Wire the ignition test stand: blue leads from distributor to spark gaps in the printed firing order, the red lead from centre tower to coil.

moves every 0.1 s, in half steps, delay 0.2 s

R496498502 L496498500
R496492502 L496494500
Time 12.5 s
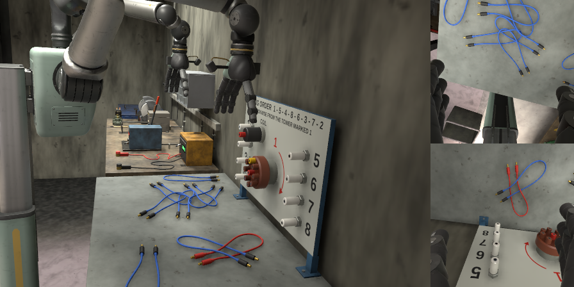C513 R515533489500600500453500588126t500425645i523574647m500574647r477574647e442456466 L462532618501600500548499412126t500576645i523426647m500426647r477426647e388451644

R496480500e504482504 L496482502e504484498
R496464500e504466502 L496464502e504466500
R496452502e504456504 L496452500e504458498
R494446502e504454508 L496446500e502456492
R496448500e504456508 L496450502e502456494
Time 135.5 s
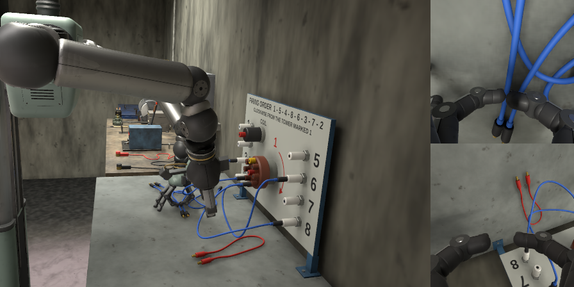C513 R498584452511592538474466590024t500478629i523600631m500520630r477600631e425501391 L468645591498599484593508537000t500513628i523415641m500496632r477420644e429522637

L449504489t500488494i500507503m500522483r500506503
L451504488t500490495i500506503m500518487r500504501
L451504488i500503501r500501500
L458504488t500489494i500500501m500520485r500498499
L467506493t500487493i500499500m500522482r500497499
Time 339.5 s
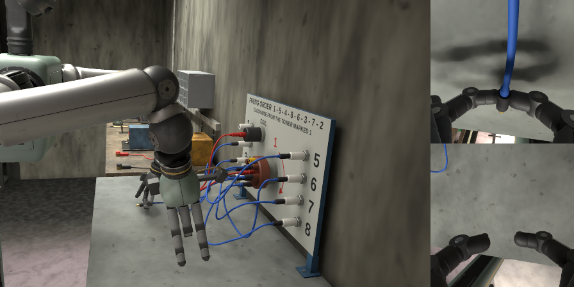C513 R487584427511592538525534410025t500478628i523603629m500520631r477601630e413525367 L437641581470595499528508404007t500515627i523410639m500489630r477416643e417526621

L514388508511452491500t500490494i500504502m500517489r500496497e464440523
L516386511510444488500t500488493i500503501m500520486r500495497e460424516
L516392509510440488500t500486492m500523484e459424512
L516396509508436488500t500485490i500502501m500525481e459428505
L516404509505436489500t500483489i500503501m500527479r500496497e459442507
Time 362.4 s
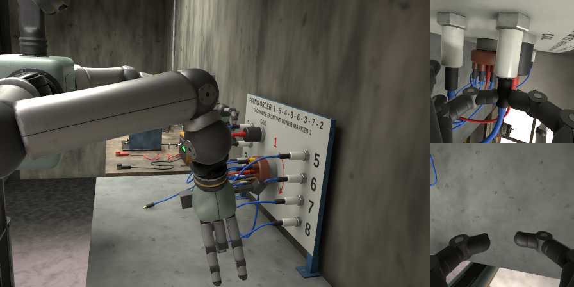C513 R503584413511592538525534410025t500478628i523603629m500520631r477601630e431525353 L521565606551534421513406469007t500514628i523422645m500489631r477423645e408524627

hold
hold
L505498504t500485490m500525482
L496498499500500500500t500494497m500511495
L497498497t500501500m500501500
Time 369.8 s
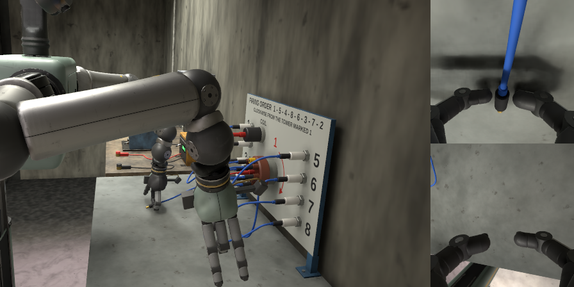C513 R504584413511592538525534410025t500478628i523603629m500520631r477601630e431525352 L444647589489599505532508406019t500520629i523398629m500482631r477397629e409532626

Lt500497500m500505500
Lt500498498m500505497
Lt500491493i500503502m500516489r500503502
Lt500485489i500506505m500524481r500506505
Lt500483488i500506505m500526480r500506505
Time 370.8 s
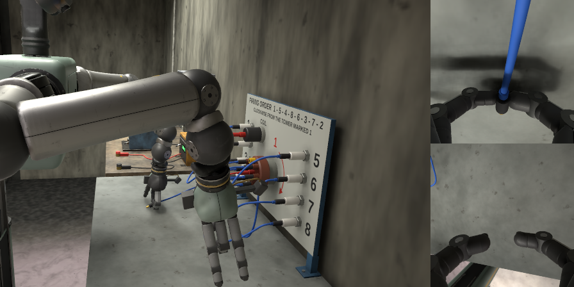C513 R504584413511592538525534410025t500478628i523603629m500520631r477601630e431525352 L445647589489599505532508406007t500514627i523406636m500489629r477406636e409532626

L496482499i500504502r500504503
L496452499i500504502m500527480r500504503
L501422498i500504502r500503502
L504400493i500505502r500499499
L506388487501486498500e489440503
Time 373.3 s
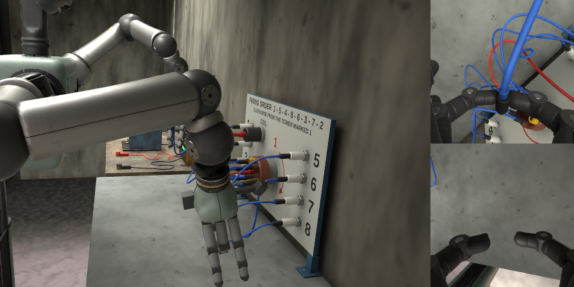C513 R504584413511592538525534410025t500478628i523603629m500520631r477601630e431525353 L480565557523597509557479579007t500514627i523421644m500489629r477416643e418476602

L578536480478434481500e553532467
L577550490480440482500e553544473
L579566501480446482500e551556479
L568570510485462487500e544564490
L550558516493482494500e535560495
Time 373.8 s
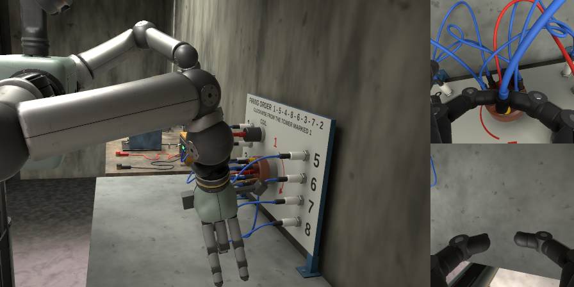C513 R504584413511592538525534410025t500478628i523603629m500520631r477601630e431525352 L503571548533594510496491599007t500514627i523421644m500489629r477416643e433484592

L528536512e520536495
L507514506e507512496
Lt500485492i500501501m500527479
L495498503
hold
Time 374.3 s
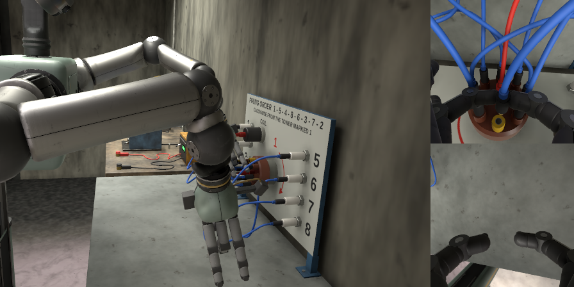C513 R504584413511592538525534410025t500478628i523603629m500520631r477601630e431525352 L518586550537592511472500596007t500514627i523421644m500489629r477416643e440495590

hold
hold
L497500503
hold
Lt500483489m500528479
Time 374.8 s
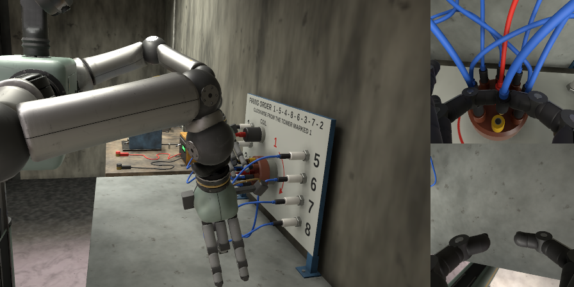C513 R504584413511592538525534410025t500478628i523603629m500520631r477601630e431525352 L517586550537592511473500596007t500514627i523422645m500489629r477416643e440495590

hold
hold
L512498503501500496500
L524496504502502494500
L526496505
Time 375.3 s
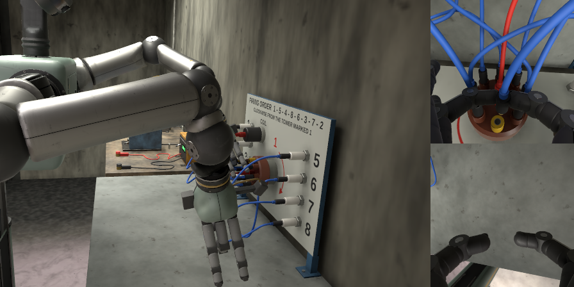C513 R504584413511592538525534410025t500478628i523603629m500520631r477601630e431525352 L518586550538592511473500596007t500514627i523422645m500489629r477416643e440495590

L521498506501500496500
L517498507
L515498506
L515498506
L513498506
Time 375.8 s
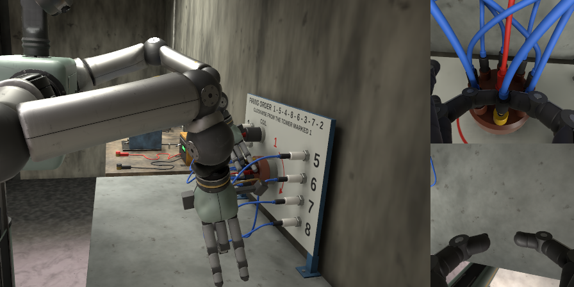C513 R504584413511592538525534410025t500478628i523603629m500520631r477601630e431525352 L525585551541591512473500596007t500514627i523422645m500489629r477416643e442496588

L511500505
hold
hold
L510504507
L512506508
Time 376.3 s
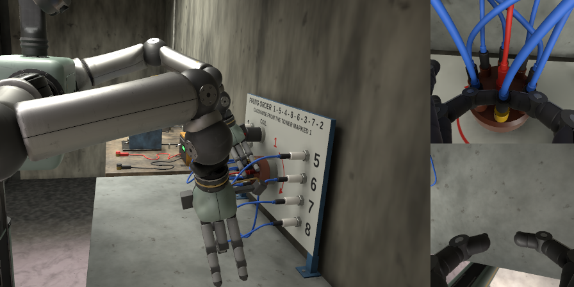C513 R504584412511592538525534410025t500478628i523603629m500520631r477601630e431525353 L526585552541591511474500596007t500514627i523422645m500489629r477416643e442497587

L513506506500500500500
L517506507
L520506510
L520506510
L520506510
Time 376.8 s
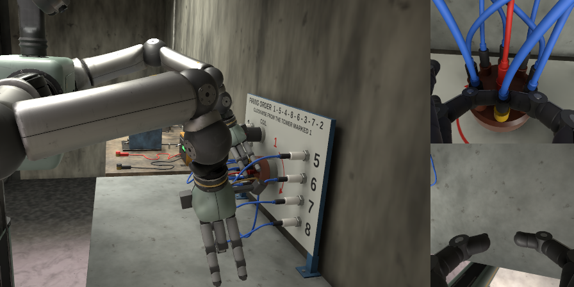C513 R503584412511592538525534410025t500478628i523603629m500520631r477601630e431525353 L527585552541591511474500597007t500514627i523422645m500489629r477416643e443498587

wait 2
L512508508
L507510506
L505510505
hold
L510510507
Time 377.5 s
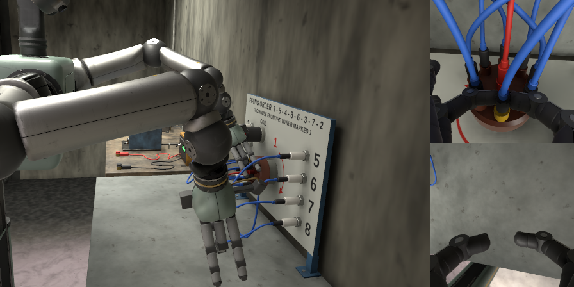C513 R504584412511592538525534410025t500478628i523603629m500520631r477601630e431525353 L527585552542590511474501597007t500514626i523422645m500489629r477416643e443498587

L516510509
L520510510
L522510510
L524510511
L524510511
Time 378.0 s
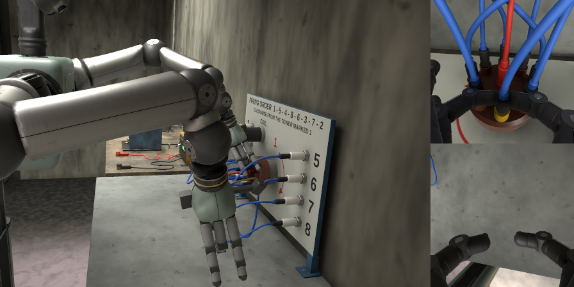C513 R503584412511592538526534410025t500478628i523603629m500520631r477601630e431525353 L527585552541591510474501597007t500514626i523422645m500490629r477416643e443498587

hold
hold
L510504507500500500500t500491496m500515492r500497499
L499498504t500499500m500501500r500499500e496490501
L497498503t500501500m500501500
Lm500501500r500502501
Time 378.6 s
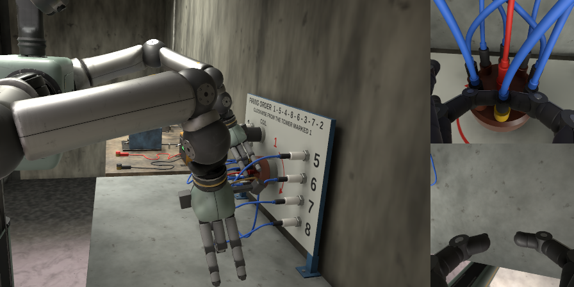C513 R503584412511592538525534410025t500478628i523603629m500520631r477601630e431525353 L527585552542590510474501597007t500514626i523422645m500489629r477416643e443498588

Lt500501500m500501500
Lt500501500i500498499m500500499r500501501
Lt500505501i500494497m500494500r500496498
Lt500507501i500486492m500492500r500488492
L498498501t500508503i500484490m500491501r500488491
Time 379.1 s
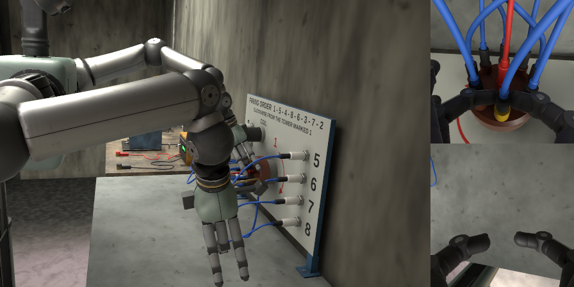C513 R504584412511592538525534410025t500478628i523603629m500520631r477601630e431525353 L528585552541590510474501597011t500517627i523422645m500487629r477417643e442497588

Lt500508503i500487491m500495501r500492494
Lt500507503i500489492r500490492
Li500492494m500498501r500490492
hold
L489500501i500497498m500499502
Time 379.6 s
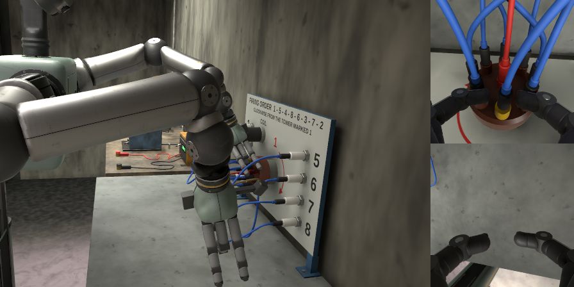C513 R504584412511592538525534410025t500478628i523603629m500520631r477601630e431525352 L528585552541590511474500597026t500524628i523403634m500479630r477406637e442497587

L484496500r500498498
L485496500t500502502
Li500499499r500499499
Lm500501499r500497497
L498500501t500500501r500497497
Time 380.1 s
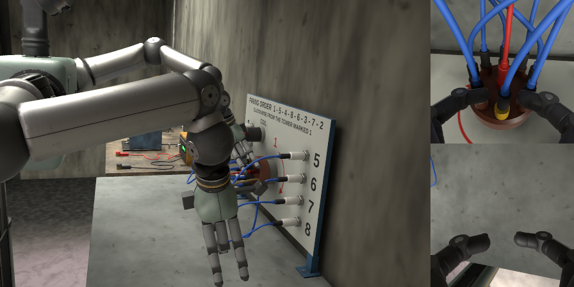C513 R504584413511592538525534410025t500478628i523603629m500520631r477601630e431525352 L526584551541591511474500597030t500526629i523399630m500478632r477399631e441496588

Lt500499501
Lt500498501m500501500r500497497
Lt500496500m500503500r500498498
Lt500494499m500505500
Lm500505500
Lt500496499m500505500
Lt500497499m500505500r500497497
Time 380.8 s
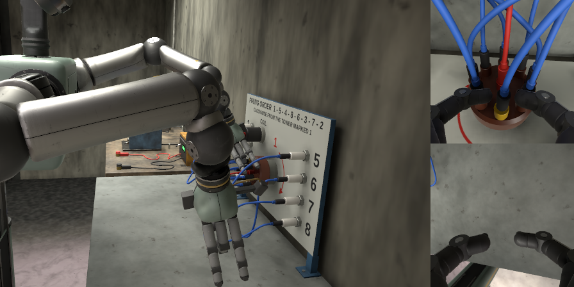C513 R504584413511592538525534410025t500478628i523603629m500520631r477601630e431525353 L526584552541591511474500597021t500522630i523399630m500482631r477400632e441496588

Lt500497500m500505500
Lt500496500m500505500
Lt500496500m500501500
Lt500498498i500499499m500505497
Lt500491493i500501501m500516489r500499499
Lt500485489i500504504m500526480r500502502
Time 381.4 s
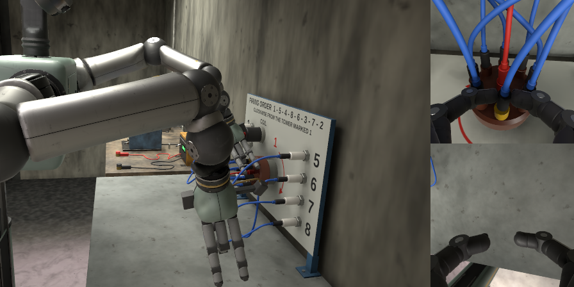C513 R504584413511592538525534410025t500478628i523603629m500520631r477601630e431525352 L526584551541591510474501597011t500517630i523399630m500488631r477401632e441496588

Lt500483488i500507506m500527478r500505504
Lt500482489i500508506m500528479r500506504
Lr500506504
Li500506504r500506504
Li500506504m500528477r500507504
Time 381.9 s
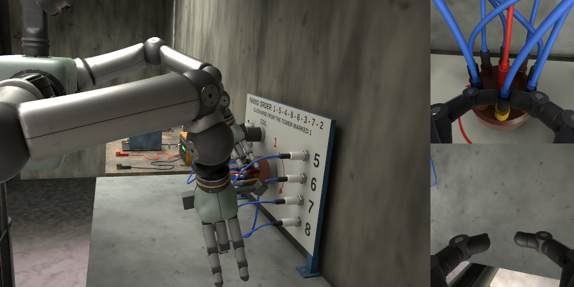C513 R504584412511592538525534410025t500478628i523603629m500520631r477601630e431525352 L526584551541591510474501597008t500516628i523405636m500490630r477406637e442496588

Li500506504r500507504
hold
Li500503502r500505503
L496496501
hold
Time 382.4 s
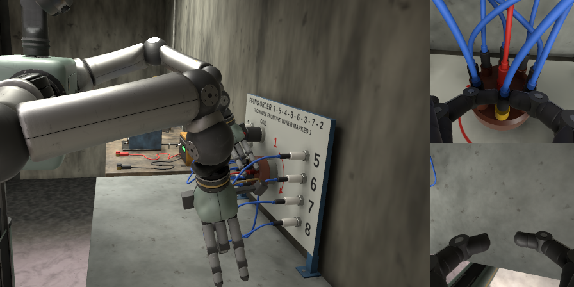C513 R504584413511592538525534410025t500478628i523603629m500520631r477601630e431525352 L526584551541591510474501597008t500515628i523414642m500490630r477416642e441496588

Li500499499
hold
Li500500499
Li500502501
Li500504502
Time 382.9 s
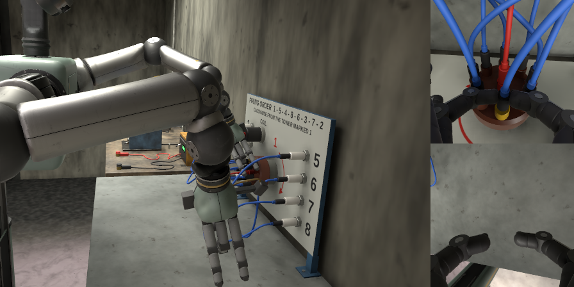C513 R504584413511592538525534410025t500478628i523603629m500520631r477601630e431525352 L526584551541591510474501597008t500515628i523415642m500490630r477419644e441496588

Li500505502
hold
Li500503501
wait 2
Li500490495r500490494
Li500482489r500484490
Li500482489r500484489
Li500484488r500487490
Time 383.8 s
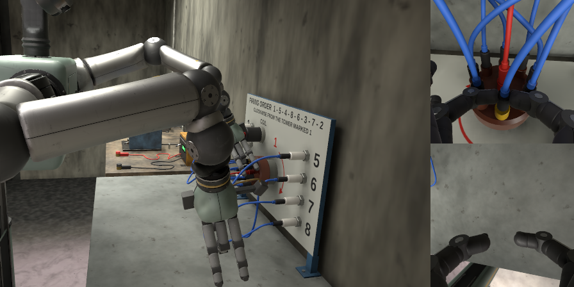C513 R504584413511592538525534410025t500478628i523603629m500520631r477601630e431525352 L526584551541591510474501597008t500515628i523416642m500490630r477414642e441496588

hold
Lr500494494
Li500496496r500495495
hold
hold
L499498502
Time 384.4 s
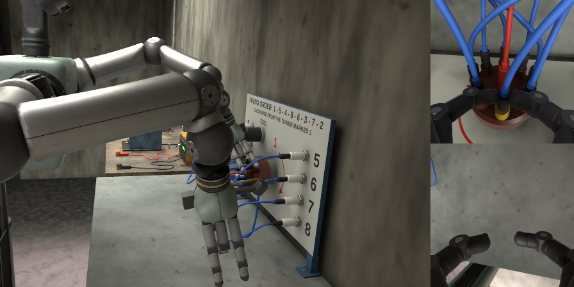C513 R504584413511592538525534410025t500478628i523603629m500520631r477601630e431525352 L526584551541591510474501597008t500515628i523399630m500490630r477400632e441496588

L505498504
L511498505
L517498507
L520498510
L522496510
L521496508
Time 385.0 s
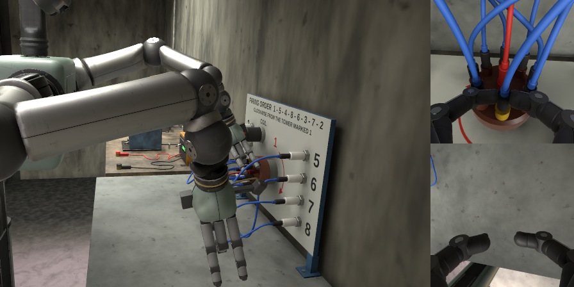C513 R503584412511592538525534410025t500478628i523603629m500520631r477601630e431525353 L526584551541591510475500597008t500515628i523398630m500490630r477400632e442497587

hold
hold
L505498504t500487492i500498498m500523484
L498498501498500499500t500495498i500499499m500509496r500498499
L496498501t500501500i500499500m500501500r500499500
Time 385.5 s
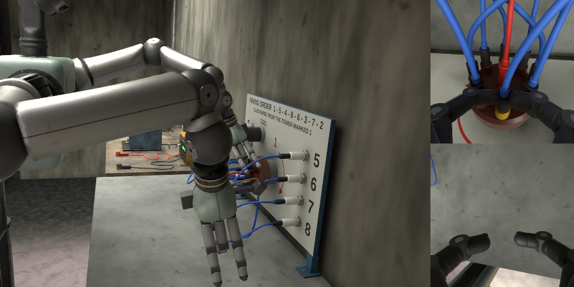C513 R504584412511592538525534410025t500478628i523603629m500520631r477601630e431525353 L527585552541591511474500597008t500515628i523398630m500490630r477400632e443497587

Lm500499500
Lt500501500
Li500499500
Lt500503500m500498500
Lt500507500m500491500
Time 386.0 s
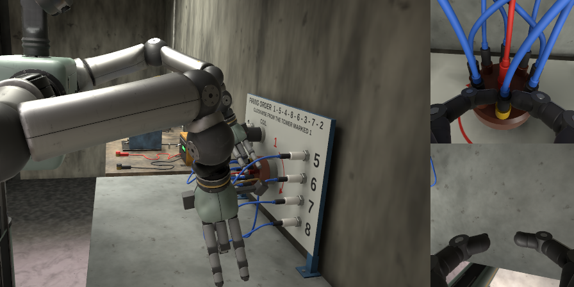C513 R504584413511592538525534410025t500478628i523603629m500520631r477601630e431525353 L527584552541591510474501597011t500517628i523398630m500488631r477400632e442497588

Lt500508501m500490500r500498498
Lt500504501i500499499m500494500r500497497
Lt500500501
Lt500498500r500496496
L493496502t500498500
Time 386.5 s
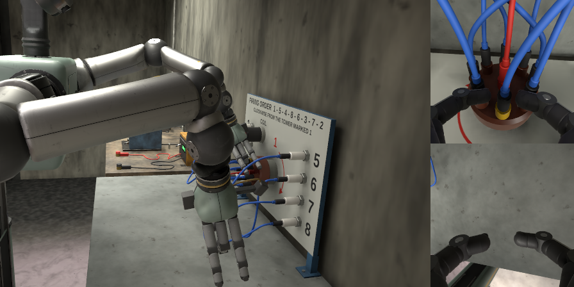C513 R504584413511592538525534410025t500478628i523603629m500520631r477601630e431525352 L527585552541591510474501597026t500524629i523399631m500480630r477401632e442497588

L480480499i500498498
L465460492
L443440488e475458510
L425428487
L412428504
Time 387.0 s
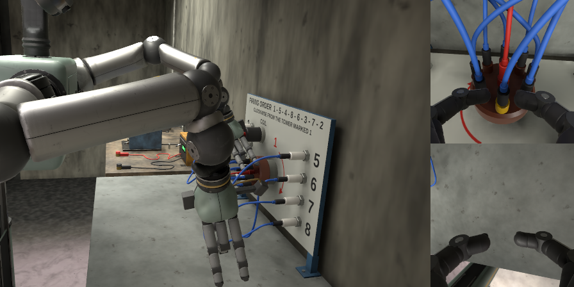C513 R504584413511592538525534410025t500478628i523603629m500520631r477601630e431525352 L524580551541591510474501597024t500522629i523399631m500480630r477401632e440494590

L408438531499500502500
L414456563495500505500
L424472587490500506500e414502584
L437486601488500505500e408516584
L444496605488500505500e410532579
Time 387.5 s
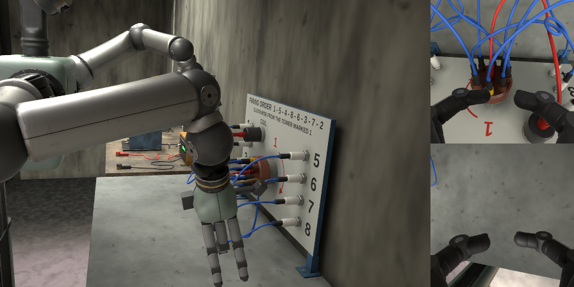C513 R504584412511592538525534410025t500478628i523603629m500520631r477601630e431525352 L501563555541591508475502597024t500522629i523399631m500480630r477401632e424485603

L448500606488500505500e408538570
L449498608488500505500
L449498610488500505500
L449498608486500504500
L449500608486500504500
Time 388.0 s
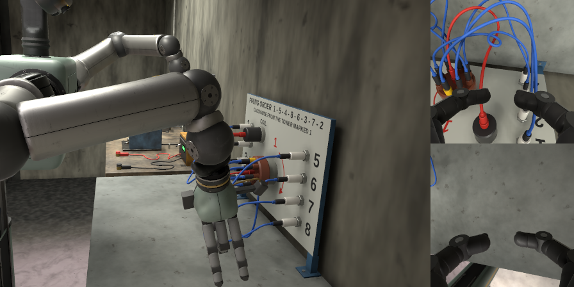C513 R504584413511592538525534410025t500478628i523603629m500520631r477601630e431525353 L486562584537593497475513596024t500522629i523399631m500480630r477401632e397493624

L451502611488500505500e434534521
L452500607488500505500
L452498607489500503500
L450500606491500504500
L449500608490500506500e479498500
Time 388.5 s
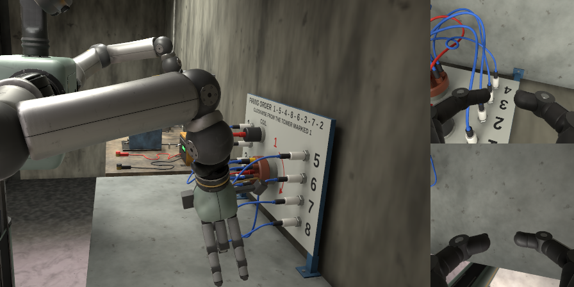C513 R504584413511592538525534410025t500478628i523603629m500520631r477601630e431525352 L472562614533593485475524594024t500522629i523399631m500480630r477401632e376505632

L450500604490500506500e487474494
L455498595493500504500e498464491
L464498577495500503500e507470491
L474496555e512474493
L486498529
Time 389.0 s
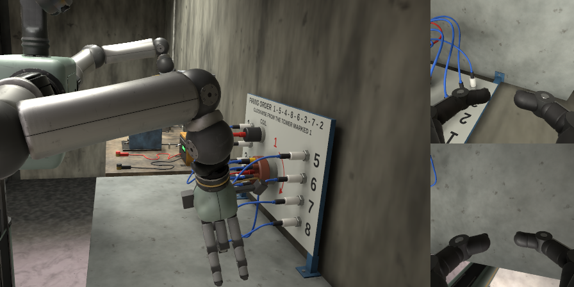C513 R504584413511592538525534410025t500478628i523603629m500520631r477601630e431525353 L459563642530592474474533591024t500522629i523399631m500480630r477401632e370504632

hold
hold
L497498497500500500500
hold
L498498499
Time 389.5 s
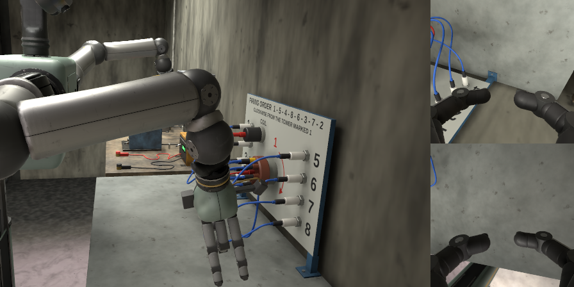C513 R504584413511592538525534410025t500478628i523603629m500520631r477601630e431525353 L455563650529592474474534590024t500522629i523399631m500480630r477401632e371501632

hold
hold
hold
hold
hold
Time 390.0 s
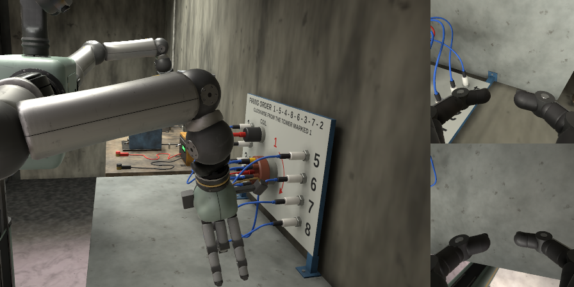C513 R504584413511592538525534410025t500478628i523603629m500520631r477601630e431525353 L455563650529592474474534590024t500522629i523399631m500480630r477401632e371501632

hold
hold
hold
hold
hold
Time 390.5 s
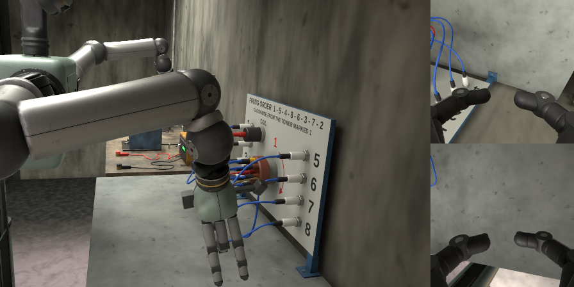C513 R504584413511592538525534410025t500478628i523603629m500520631r477601630e431525353 L455563650529592474474534590024t500522629i523399631m500480630r477401632e371501632

done
